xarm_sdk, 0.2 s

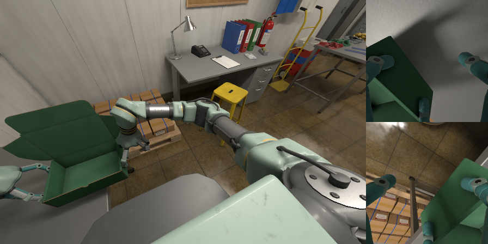R 457 54 115, -1 20 -98, -2 98 20, 105, tips 0 -59 146, 50 35 146, -52 33 147. L 454 398 116, 0 -21 -98, 0 98 -21, 103, tips 0 60 147, 49 -35 146, -48 -34 146. Base. Camera 98 -30 647, 60 -28 -75, -42 -91 0
right.set_servo_cartesian([456.7, 53.7, 115.2, 168.4, -0.3, -178.7])
right.set_gripper_position(631)
right.move_thumb(0.0, -59.4, 146.4)
right.move_index(50.2, 35.4, 145.9)
right.move_middle(-51.9, 32.9, 146.6)
left.set_servo_cartesian([454.1, 398.0, 116.0, -167.8, -0.2, -180.0])
left.set_gripper_position(619)
left.move_thumb(0.0, 59.9, 146.6)
left.move_index(49.2, -34.7, 146.3)
left.move_middle(-48.1, -34.3, 146.4)
base.move(0.0, 0.0, 0.0)

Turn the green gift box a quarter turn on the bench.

right.set_servo_cartesian([446.8, 127.4, 95.7, 168.2, 0.3, -179.6])
right.set_gripper_position(668)
right.move_thumb(0.0, -59.5, 146.3)
right.move_index(51.1, 48.9, 143.9)
right.move_middle(-50.2, 35.0, 147.0)
left.set_servo_cartesian([446.8, 462.2, 96.0, -167.4, 0.0, -179.6])
left.set_gripper_position(666)
left.move_thumb(0.0, 60.0, 146.6)
left.move_index(51.3, -48.4, 143.5)
left.move_middle(-49.7, -34.9, 146.4)
